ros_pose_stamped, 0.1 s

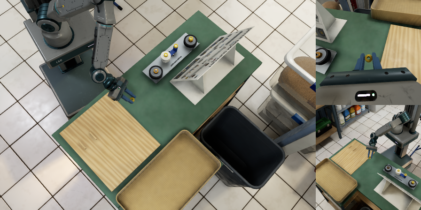R 589 149 96, 59 42 -69, 57 -82 -1, 22. Base. Camera 1082 -72 1486, -27 21 -94, 53 84 4
pose: {position: {x: 0.5887, y: 0.1489, z: 0.0962}, orientation: {x: -0.877, y: -0.274, z: -0.376, w: 0.123}}
gripper: {position: 0.0220}
base: {forward: 0.0000, left: 0.0000, turn_left: 0.000}

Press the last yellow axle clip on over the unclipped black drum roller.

pose: {position: {x: 0.5593, y: 0.1991, z: 0.0958}, orientation: {x: -0.861, y: -0.319, z: -0.370, w: 0.142}}
gripper: {position: 0.0010}
base: {forward: 0.0000, left: 0.0001, turn_left: 0.000}
